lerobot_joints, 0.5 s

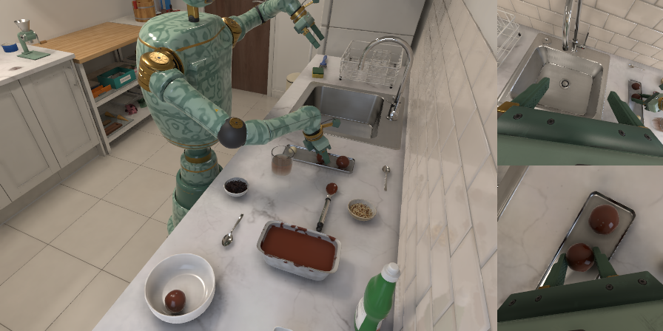R joints 72 15 -82 76 -140 73 -2, 569 4 19, 32 30 -90, 70 -72 1, 48. L joints 66 91 -31 136 -133 97 21, 417 381 330, 71 6 -70, 8 -100 0, 110. Torso joints 383. Base. Camera 687 -973 716, -31 72 -62, 91 40 0
{"right_j1.pos": 72.1, "right_j2.pos": 14.9, "right_j3.pos": -82.2, "right_j4.pos": 76.0, "right_j5.pos": -140.5, "right_j6.pos": 72.5, "right_j7.pos": -1.5, "right_grip.pos": 43, "left_j1.pos": 65.6, "left_j2.pos": 90.6, "left_j3.pos": -31.4, "left_j4.pos": 135.9, "left_j5.pos": -133.3, "left_j6.pos": 97.1, "left_j7.pos": 21.0, "left_grip.pos": 100, "t1.pos": 383.2, "forward.pos": 0.0, "left.pos": 0.0, "turn_left.pos": 0.0}

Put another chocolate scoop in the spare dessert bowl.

{"right_j1.pos": 76.3, "right_j2.pos": 16.8, "right_j3.pos": -81.8, "right_j4.pos": 80.7, "right_j5.pos": -139.5, "right_j6.pos": 77.4, "right_j7.pos": -0.3, "right_grip.pos": 42, "left_j1.pos": 65.6, "left_j2.pos": 90.5, "left_j3.pos": -31.4, "left_j4.pos": 135.9, "left_j5.pos": -133.3, "left_j6.pos": 97.2, "left_j7.pos": 21.0, "left_grip.pos": 100, "t1.pos": 383.2, "forward.pos": 0.0, "left.pos": 0.0, "turn_left.pos": 0.0}
